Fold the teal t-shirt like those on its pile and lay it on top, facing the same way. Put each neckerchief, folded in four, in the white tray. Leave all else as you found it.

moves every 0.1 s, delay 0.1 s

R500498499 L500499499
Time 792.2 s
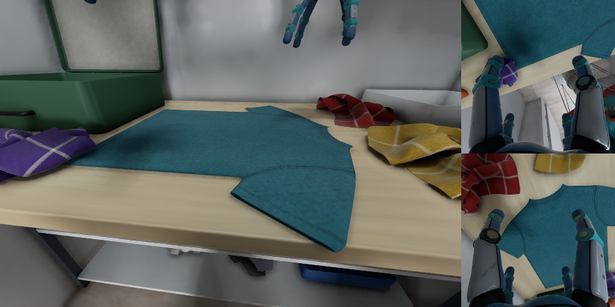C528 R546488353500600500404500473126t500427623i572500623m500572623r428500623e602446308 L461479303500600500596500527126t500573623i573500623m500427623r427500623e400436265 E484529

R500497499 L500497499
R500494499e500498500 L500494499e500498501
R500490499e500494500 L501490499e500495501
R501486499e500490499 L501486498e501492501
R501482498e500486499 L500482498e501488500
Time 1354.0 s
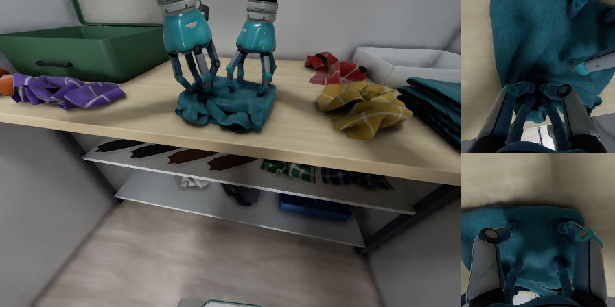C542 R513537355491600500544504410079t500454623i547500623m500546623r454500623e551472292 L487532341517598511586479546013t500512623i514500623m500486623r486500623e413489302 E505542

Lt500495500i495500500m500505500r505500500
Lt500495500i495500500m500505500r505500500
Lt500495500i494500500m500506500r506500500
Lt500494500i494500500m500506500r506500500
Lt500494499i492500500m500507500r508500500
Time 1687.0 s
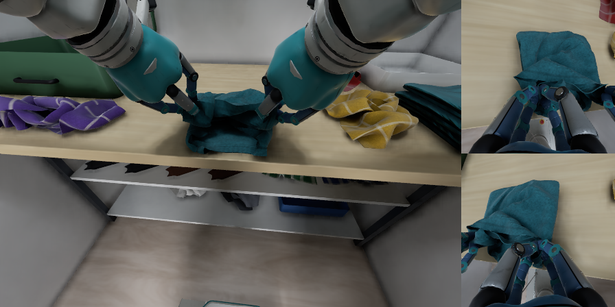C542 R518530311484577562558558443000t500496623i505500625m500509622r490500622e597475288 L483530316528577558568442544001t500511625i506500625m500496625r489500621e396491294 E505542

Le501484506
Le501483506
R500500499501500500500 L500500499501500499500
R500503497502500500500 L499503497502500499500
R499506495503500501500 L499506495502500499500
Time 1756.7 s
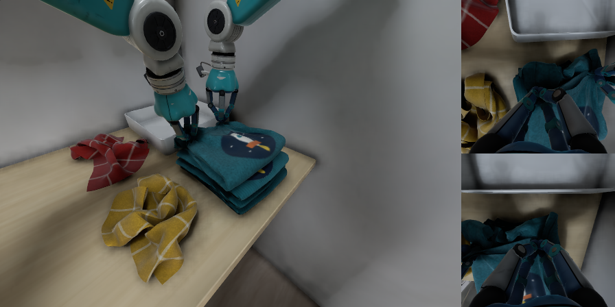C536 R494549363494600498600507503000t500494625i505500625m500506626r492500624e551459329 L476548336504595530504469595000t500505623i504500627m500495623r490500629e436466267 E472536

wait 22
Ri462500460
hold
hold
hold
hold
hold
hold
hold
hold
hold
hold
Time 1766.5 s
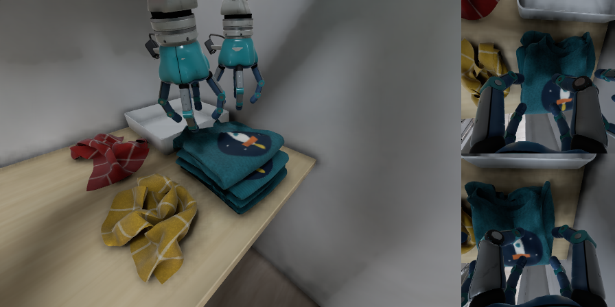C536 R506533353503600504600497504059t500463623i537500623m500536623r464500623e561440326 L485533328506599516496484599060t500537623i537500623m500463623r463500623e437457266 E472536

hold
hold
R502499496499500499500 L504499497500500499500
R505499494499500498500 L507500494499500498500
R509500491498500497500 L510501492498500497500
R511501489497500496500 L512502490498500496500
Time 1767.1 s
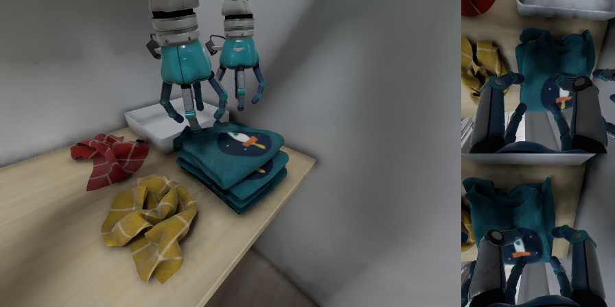C536 R507533351505600503600495504059t500463623i537500623m500536623r464500623e561439326 L486533327508598515496485599060t500537623i537500623m500463623r463500623e437457266 E472536

R512503487496500495500 L514504489498501496500
R512504487496501495500 L513506489497501496500
R511506488496501495500 L513507490497500495500
R510508488496500495500 L512508491497500495500
R508508489496500495500 L510509492497501495500
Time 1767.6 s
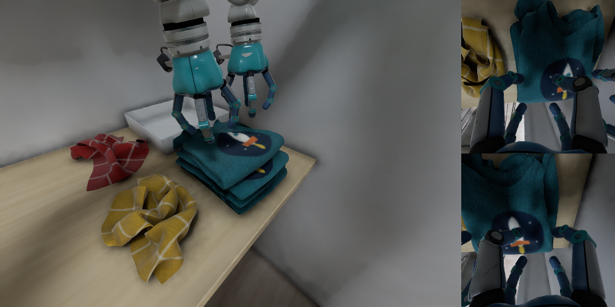C536 R513535345513599496599487503059t500463623i537500623m500536623r464500623e562440326 L493536322516598510496490599060t500537623i537500623m500463623r463500623e437459267 E472536

R507509491496500495500 L509509494497501495500
R506509493496500496500 L507510495498500496500
R504510494497500497500 L506511496499500498500
R503513495 L505513497499500499500
R503515495 L504515497
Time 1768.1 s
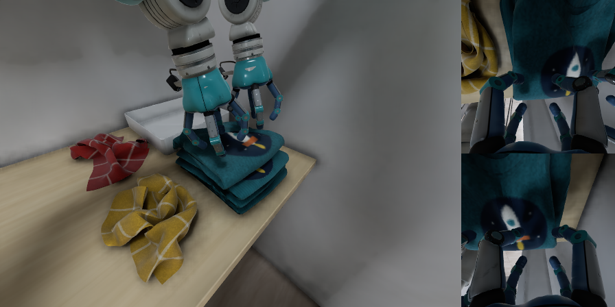C536 R517541340521597489598479505059t500463623i537500623m500536623r464500623e560444327 L498542319523597506496495600060t500537623i537500623m500463623r463500623e437465267 E472536

R503515496e495508502 L503516497
R502516497e494507501 L502515498e502516499
R501514498 L502513499e502514499
R501512499 L501512498e501512499
R502509499 L501508498e500510499
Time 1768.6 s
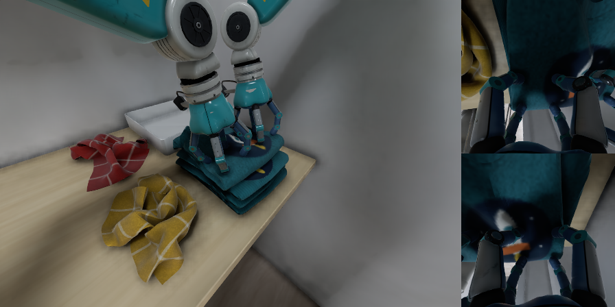C536 R518550339522597489598479505059t500463623i537500623m500536623r464500623e557448328 L499551318524597505496496600060t500537623i537500623m500463623r463500623e439473267 E472536

R501506499 L501506499e501507499
R501503499 Li501500501e500506499
R501502499 L501503498i502500502
Rt500498501i500500501
Ri501500501 Li503500503m500500501
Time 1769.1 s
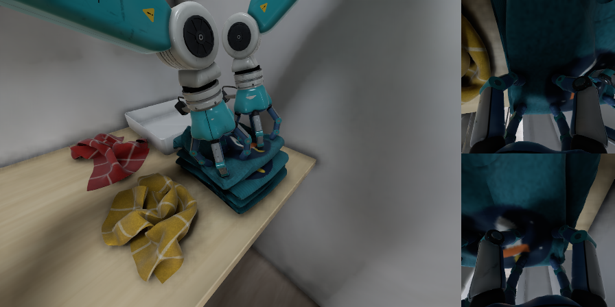C536 R518553339521597489598480505058t500465623i536500623m500536623r464500623e557450329 L499553318523597506496495600060t500537623i535500621m500463623r463500623e439475267 E472536

Rt500497501 Li504500503
R501499499 L502501499
R501495499 L502497499i505500502
R501490500t500497501 L501492499i505500502
R500484500 L500485499
R498480500t500501500i499500500r501500500 L499480500t500499500i497500499m500504499r502500500
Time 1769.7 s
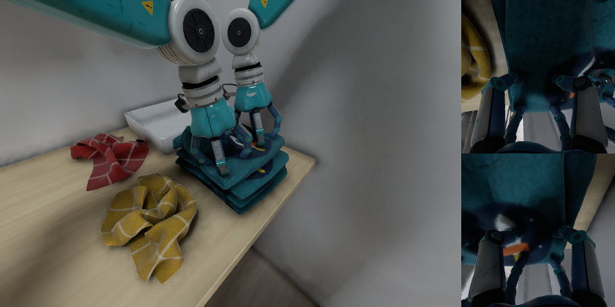C536 R518551339521597489598479505060t500463623i537500623m500536623r464500623e557449328 L499551318523597505496496600060t500537623i537500624m500463624r463500623e439474267 E472536

R497480501 L498480501t500495499i489500497m500509498r508500499
R496482503500500501500 L496481504501500501500t500499500i497500499m500500499r501500500
R494485506501500503500 L493484506504500503500i501500500m500497500
R491487509502500503500t500501500 L489487509506499504500m500496501
R487489512503500504500 L485489513506499505500
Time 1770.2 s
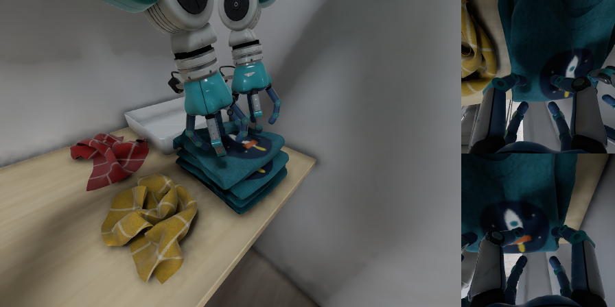C536 R516542341519598489598481505059t500463623i536500624m500536623r464500623e559444327 L497542320522597508496493600055t500535623i534500623m500466622r466500623e437467267 E472536

R484491514502500504500t500502499i497500499m500498500r503500499 L483491515506499505500t500499500i500500499m500500501r500500501
R484493515502500504500t500501500i498500500r501500500 L483493515506499505500i499500500m500501500
R484496515502500504500t500501500i499500500 L484496514505499505500r501500500
R484498514503500504500 L485498514505500504500
R485500513502500504500 L486500513505500503500
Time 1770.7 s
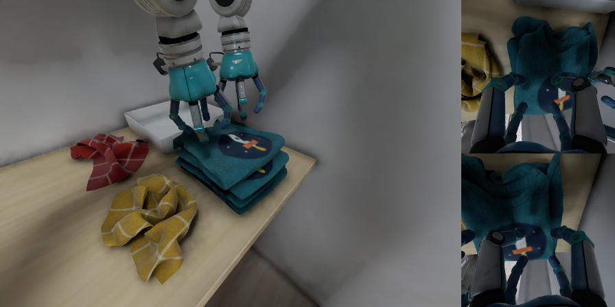C536 R507538349512599493599488504056t500465623i535500623m500535623r466500623e556445327 L488538328512597519495482598056t500535623i535500623m500465623r465500624e435463267 E472536

R485502514502500504500 L486502513504499503500
R486503514502500504500 L487503513504499503500
R487504513502500504500 L489504512504500503500
R489504511502500503500 L491505510503500502500
R492504508502500502500 L493504507502500501500
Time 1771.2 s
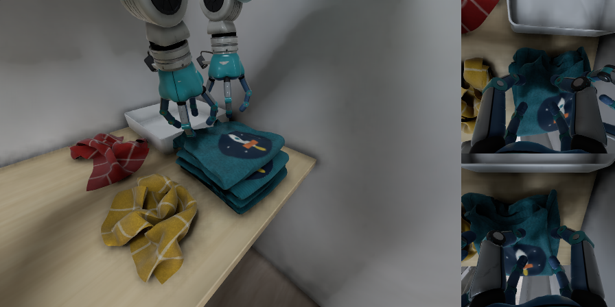C536 R499540357505600497600495504056t500465623i535500623m500534623r465500623e552451328 L480540336507596527496474596056t500535623i534500623m500465623r466500623e436465267 E472536

R495503505 L495503504502500501500i501500500
hold
R500499500 L500499500
hold
hold
